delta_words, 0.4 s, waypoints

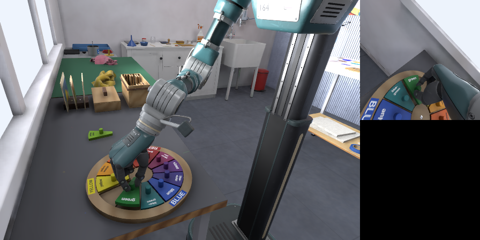R -95 376 378, 1 100 -1, -80 0 -60, 2, tips 15 34 124, 16 58 126, 7 45 63, -10 43 56, -22 42 51. Base. Camera 425, 3 46 89, 100 -6 0

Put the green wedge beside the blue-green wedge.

R down 9 tipnear 2 cw 1 close 2t501510498i500490497m500500500r500500500l500500500 B500500500
